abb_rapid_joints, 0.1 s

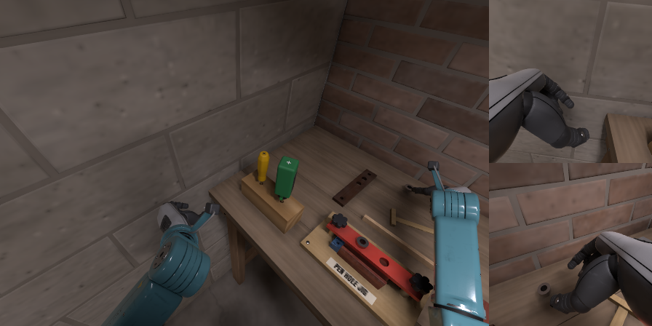R joints 14 13 21 95 -18 -60 91, 521 -532 938, 71 -3 -70, -5 -100 0, 33, tips 15 14 124, 15 80 125, 7 44 75. L joints 6 12 -42 127 -40 -92 113, 430 127 972, 64 -30 -70, -43 -90 0, 25, tips 15 -19 124, 15 -75 125, 6 -43 74. Torso joints 381. Base. Head 0 45. Camera 126 0 1440, 71 0 -70, 0 -100 0
T_ROB_R: MoveAbsJ [14.4,13.3,21.5,95.3,-18.2,-60.2,90.9], vmax, fine, tool0;
T_ROB_R: g_MoveTo 33.1;
T_ROB_R: Set_thumb [14.8,13.6,124.4];
T_ROB_R: Set_index [15.2,79.5,125.5];
T_ROB_R: Set_middle [6.6,43.9,74.5];
T_ROB_L: MoveAbsJ [6.1,11.6,-42.1,127.4,-39.5,-92.3,113.2], vmax, fine, tool0;
T_ROB_L: g_MoveTo 25.0;
T_ROB_L: Set_thumb [15.0,-19.0,124.2];
T_ROB_L: Set_index [14.9,-74.9,125.2];
T_ROB_L: Set_middle [6.4,-43.1,74.3];
Set_torso [381.1];
Set_base [0.0,0.0,0.0];
Set_head [0.1,44.8];

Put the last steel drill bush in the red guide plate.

T_ROB_R: MoveAbsJ [14.7,13.7,21.1,94.3,-18.8,-60.0,92.0], vmax, fine, tool0;
T_ROB_R: g_MoveTo 33.3;
T_ROB_R: Set_thumb [14.9,13.4,124.4];
T_ROB_R: Set_index [15.3,80.1,125.5];
T_ROB_R: Set_middle [6.6,43.9,74.6];
T_ROB_L: MoveAbsJ [6.1,11.7,-42.1,127.4,-39.5,-92.2,113.2], vmax, fine, tool0;
T_ROB_L: g_MoveTo 25.2;
T_ROB_L: Set_thumb [14.8,-19.1,124.3];
T_ROB_L: Set_index [14.8,-75.0,125.9];
T_ROB_L: Set_middle [6.4,-43.1,74.5];
Set_base [-0.1,-0.1,0.0];
